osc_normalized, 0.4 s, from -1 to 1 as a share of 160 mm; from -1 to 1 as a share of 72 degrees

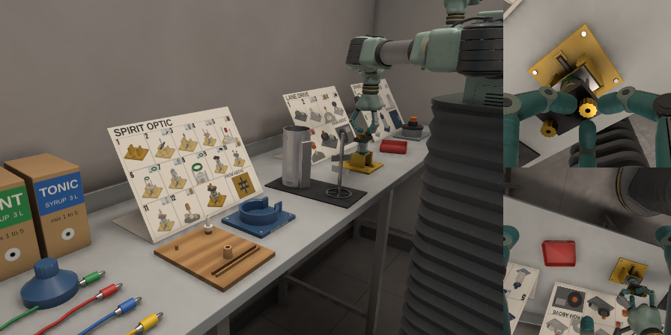R 394 -383 371, 0 0 -100, 0 100 0, 142, tips 0 -82 147, 71 41 147, -71 41 147. L 534 -112 131, 0 0 -100, 10 -99 0, 24, tips 0 20 132, 17 -10 132, -17 -9 132. Base. Camera -298 1084 458, 75 -58 -32, -61 -79 -1

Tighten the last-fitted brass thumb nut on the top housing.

[0.000, 0.000, 0.000, 0.000, 0.000, 0.000, -1.00, 0.000, 0.000, 0.000, 0.000, 0.000, 0.000, 0.000, 0.000, 0.000, -0.002, -0.002, -0.001, -0.001, 0.001, 0.676, 0.67, 0.000, 0.000, 0.000, 0.000, 0.000, 0.000, 0.000, 0.000, 0.000, 0.000, 0.000, 0.000]
